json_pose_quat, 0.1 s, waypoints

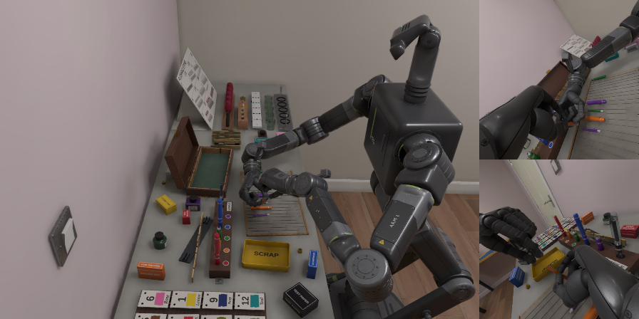R 415 15 79, -58 69 -42, 76 65 3, 0, tips 18 42 106, 18 57 107, 6 45 63, -10 43 56, -22 42 51. L 403 30 149, 28 -31 -91, -59 69 -42, 7, tips 15 -31 125, 15 -62 126, 7 -43 74, -10 -40 66, -21 -39 60. Base. Camera 493 1087 980, 0 -83 -56, -100 -2 2
{"right": {"position": [0.415, 0.015, 0.079], "rotation": [0.485, -0.345, -0.769, -0.234], "gripper": 0.000, "thumb": [0.018, 0.042, 0.106], "index": [0.018, 0.057, 0.107], "middle": [0.006, 0.045, 0.063], "ring": [-0.010, 0.043, 0.056], "little": [-0.022, 0.042, 0.051]}, "left": {"position": [0.403, 0.030, 0.149], "rotation": [0.076, -0.341, 0.915, -0.200], "gripper": 0.007, "thumb": [0.015, -0.031, 0.125], "index": [0.015, -0.062, 0.126], "middle": [0.007, -0.043, 0.074], "ring": [-0.010, -0.040, 0.066], "little": [-0.021, -0.039, 0.060]}, "base": [0.000, 0.000, 0.000]}

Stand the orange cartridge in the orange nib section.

{"right": {"rotation": [0.484, -0.344, -0.770, -0.234], "thumb": [0.019, 0.050, 0.101], "index": [0.019, 0.049, 0.103], "little": [-0.021, 0.041, 0.052]}, "left": {"position": [0.404, 0.026, 0.130], "rotation": [0.084, -0.338, 0.916, -0.198], "gripper": 0.006, "middle": [0.007, -0.043, 0.073], "ring": [-0.010, -0.040, 0.065]}, "base": [-0.001, 0.000, 0.000]}
